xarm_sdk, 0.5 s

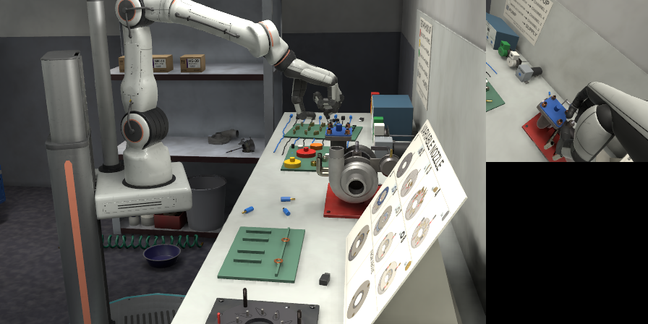R 553 -246 1055, 14 -2 -99, 99 -7 14, 10, tips 24 44 154, 25 87 156, 9 62 105, -14 57 94, -30 55 84. Base. Camera 27 -1835 1450, 17 94 -30, 98 -19 -3
arm.set_servo_cartesian([553.5, -245.7, 1054.7, 171.8, 0.5, 85.6])
arm.set_gripper_position(61)
arm.move_thumb(24.2, 43.5, 154.4)
arm.move_index(25.4, 87.2, 156.2)
arm.move_middle(9.1, 62.1, 105.4)
arm.move_ring(-13.8, 57.1, 93.6)
arm.move_little(-30.3, 55.5, 84.4)
base.move(0.0, 0.0, 0.0)

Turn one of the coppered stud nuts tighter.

arm.set_servo_cartesian([567.6, -246.5, 1053.5, 169.5, 0.0, 101.9])
arm.set_gripper_position(48)
arm.move_thumb(24.2, 45.5, 154.7)
arm.move_index(24.4, 87.6, 156.7)
arm.move_middle(9.1, 62.2, 104.5)
arm.move_ring(-13.8, 57.0, 93.0)
arm.move_little(-30.1, 55.5, 84.0)
